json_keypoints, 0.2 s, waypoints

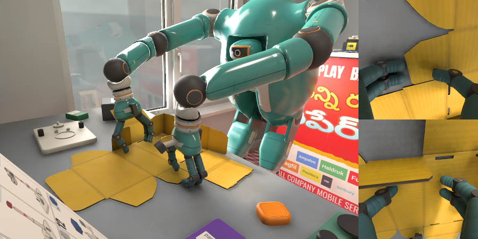R 602 -74 23, -12 18 -98, -99 -5 11, 68, tips 0 -42 143, 12 43 145, -12 43 145. L 608 143 3, -5 -16 -99, -16 -97 17, 39, tips 0 29 129, 12 -27 130, -12 -27 130. Base. Camera 982 539 344, -64 -70 -32, -74 68 0
{"right": {"points": [616.5, -95.2, 139.7, 645.8, -71.1, 17.6, 558.4, -75.9, 27.5], "thumb": [0.0, -42.4, 143.2], "index": [11.5, 42.7, 145.0], "middle": [-11.5, 42.9, 145.3]}, "left": {"points": [614.3, 162.7, 121.5, 603.4, 114.3, 8.3, 612.8, 171.9, -1.7], "thumb": [0.0, 29.1, 129.3], "index": [11.5, -27.1, 129.7], "middle": [-11.5, -27.4, 130.2]}, "base": [0.0, 0.0, 0.000]}

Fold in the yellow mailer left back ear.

{"right": {"points": [616.5, -96.0, 133.1, 644.6, -72.0, 10.2, 554.8, -77.2, 22.2], "thumb": [0.0, -45.4, 145.2], "index": [11.5, 42.6, 145.1], "middle": [-11.5, 42.8, 145.4]}, "left": {"points": [616.0, 159.7, 119.5, 604.7, 110.3, 6.5, 614.2, 169.2, -3.9], "thumb": [0.0, 28.7, 129.5], "index": [11.5, -28.5, 131.0], "middle": [-11.5, -28.1, 130.7]}, "base": [0.1, 0.0, 0.000]}
